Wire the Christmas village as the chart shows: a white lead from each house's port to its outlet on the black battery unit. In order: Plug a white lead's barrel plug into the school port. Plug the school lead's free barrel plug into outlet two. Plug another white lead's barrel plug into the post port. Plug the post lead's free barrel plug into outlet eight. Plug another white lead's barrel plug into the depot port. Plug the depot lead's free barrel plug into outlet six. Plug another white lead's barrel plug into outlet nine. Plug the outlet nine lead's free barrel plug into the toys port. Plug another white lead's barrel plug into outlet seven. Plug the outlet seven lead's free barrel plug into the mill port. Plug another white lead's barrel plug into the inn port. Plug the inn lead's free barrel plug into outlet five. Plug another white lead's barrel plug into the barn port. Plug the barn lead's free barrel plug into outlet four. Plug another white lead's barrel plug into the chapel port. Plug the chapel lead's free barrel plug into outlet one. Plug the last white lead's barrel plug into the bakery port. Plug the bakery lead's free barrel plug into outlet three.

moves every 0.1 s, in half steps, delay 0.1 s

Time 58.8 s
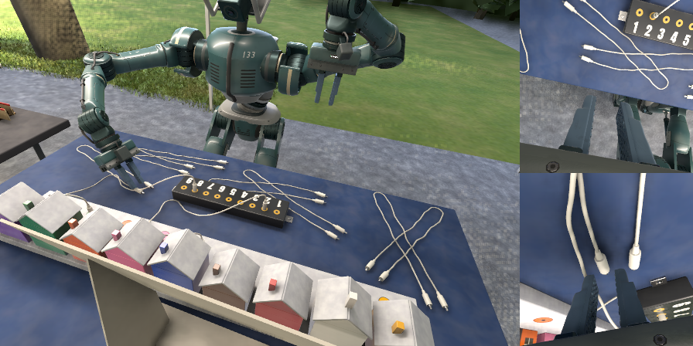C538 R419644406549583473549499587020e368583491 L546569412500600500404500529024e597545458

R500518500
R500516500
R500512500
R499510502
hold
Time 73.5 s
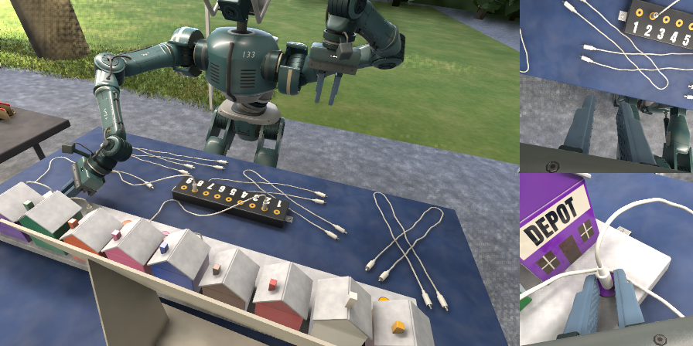C538 R372641384431556454444499583016e385577473 L546569412500600500404500529024e597545457

hold
hold
R500500500500500500484
Re501492498
hold
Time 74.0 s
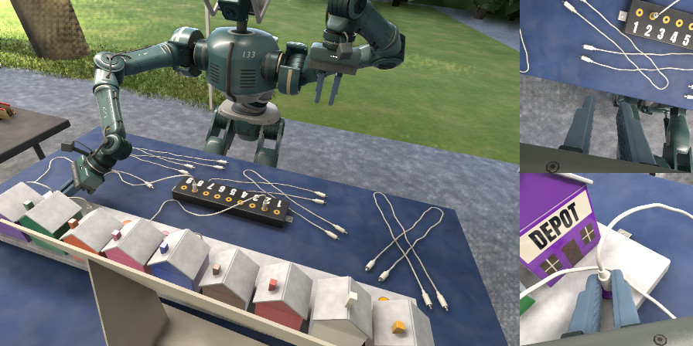C538 R372640384431556454445499583011e385577473 L546568412500600500404500529024e597545457

hold
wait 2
R501508503501500498500
R500514504502500496500
R502520505
R502524505503500497500
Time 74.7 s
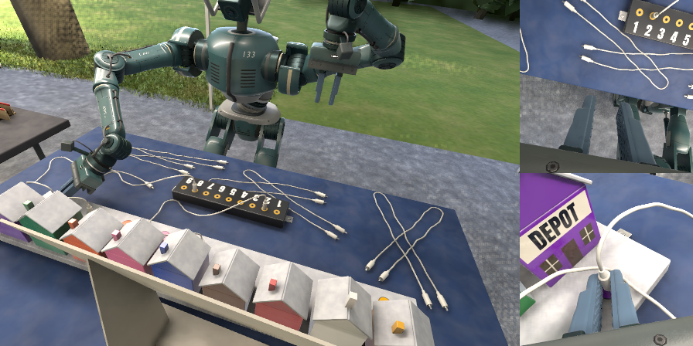C538 R372640384431556454445501583011e385577473 L546568412500600500404500529024e597545457

R502524505
hold
R502526505
R502524505
R501518503
R501510503503500497500
R500504500503500499500
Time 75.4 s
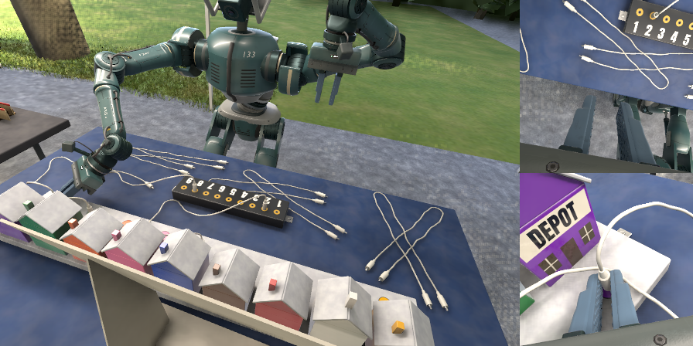C538 R372640384431556454445500583011e385577473 L546569412500600500404500529024e597545457

R500498500502500501500
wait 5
R500496500
hold
hold
R500496500499500502513
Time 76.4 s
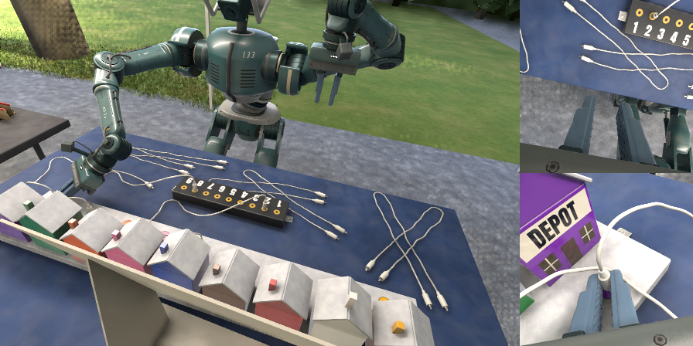C538 R372640384431557454445500583011e385577473 L546569412500600500404500529024e597545457

hold
hold
hold
R510494507
R528476517
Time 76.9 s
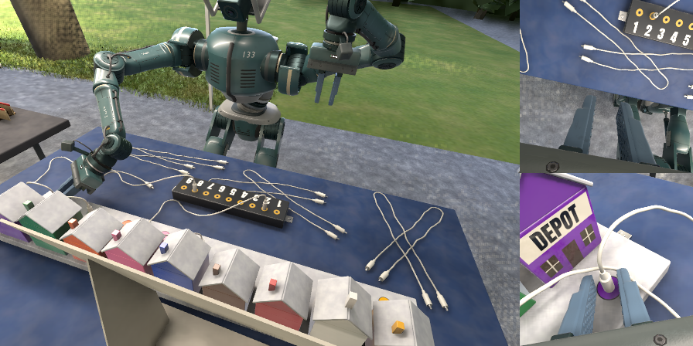C538 R373639384431556454445499583024e384576473 L546569412500600500404500529024e597545457

R536454523502502496500e492464508
R537434525508508488500e494452508
R530426520512518479500e503452503
R522428514516526468500
R520438515520530461500
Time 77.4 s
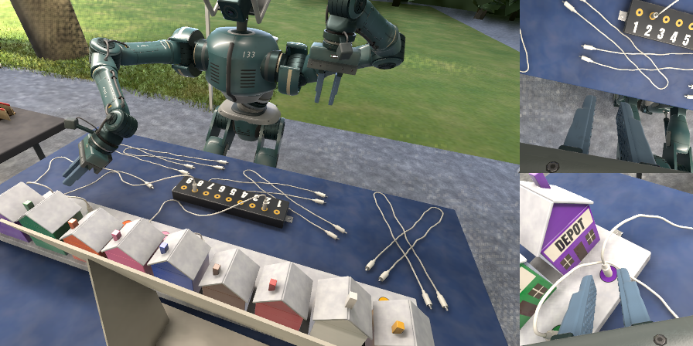C538 R381622390436569467455500589024e384565474 L546568412500600500404500529024e597545457

R523442521519530456500
R531450529516530455500
R538462539513530456500
R541474545511530457500
R542484549509532456500
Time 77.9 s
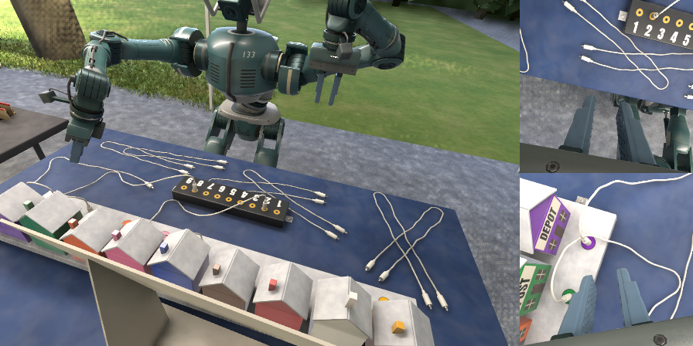C538 R390610399465593493481500598024e385561474 L546569412500600500404500529024e597545457

R541494551505532454500e468500527
R542500554503530453500
R543504552501530454500
R543510550499532453500
R542518547494532454500
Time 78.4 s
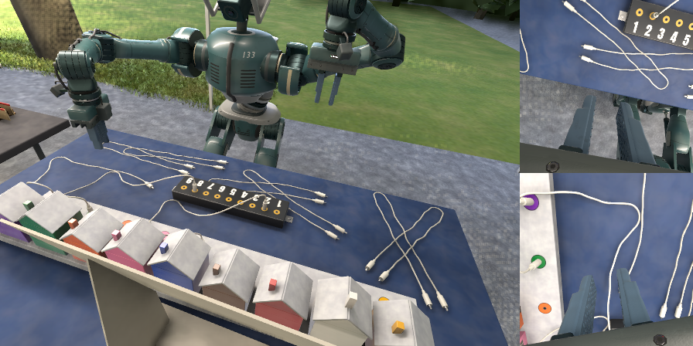C538 R401609413507600500509500600024e374565484 L546569412500600500404500529024e597545457

R543530545492532455500
R539544535489530456500
R535556524487530455500
R528562515485532456500
R522566505482532457500
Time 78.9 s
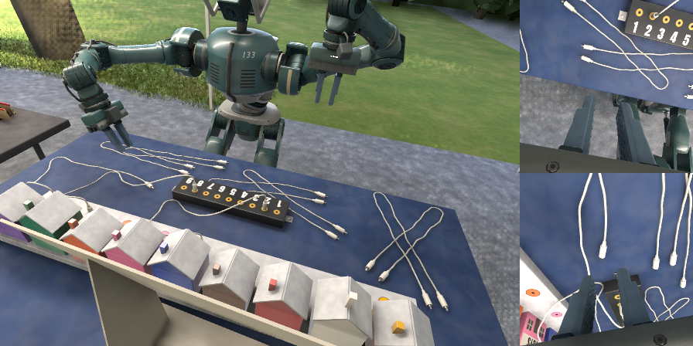C538 R411621421545588482537500593024e361578502 L546569412500600500404500529024e597545457

R514566498480530461500e479546563
R511558496480526465500
R508552497485520474500
R506542496490510487500
R506528496
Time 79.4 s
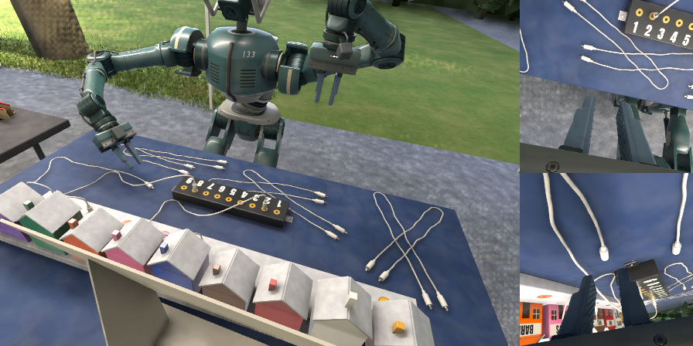C538 R414635420561569460555499583024e358588514 L546569412500600500404500529024e597545457

hold
R500504500
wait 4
R500502500
hold
hold
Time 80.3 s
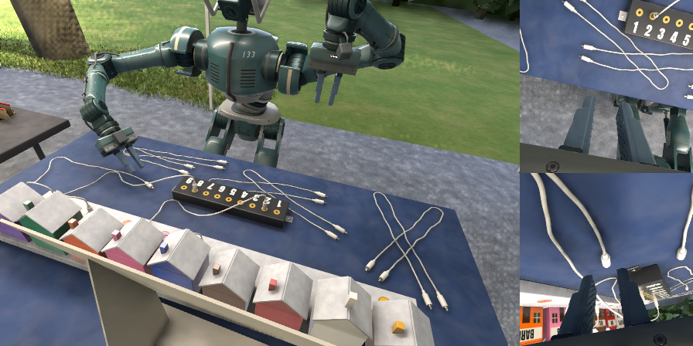C538 R415637420561569460555500583024e358589514 L546569412500600500404500529024e597545457

hold
R511502494500504500500
R523506484500506500500
R532512477500508500500
R536516474500510500500
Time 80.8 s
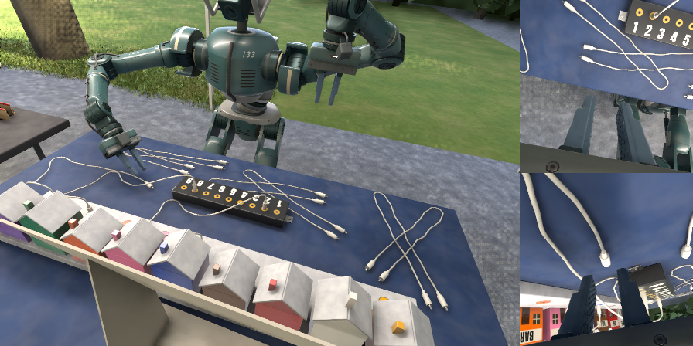C538 R419639417559569457559500581024e359590511 L546569412500600500404500529024e597545457

R532520477500508500500
R523524484500506500500
R512524492500506500500
R505522498
R500520500
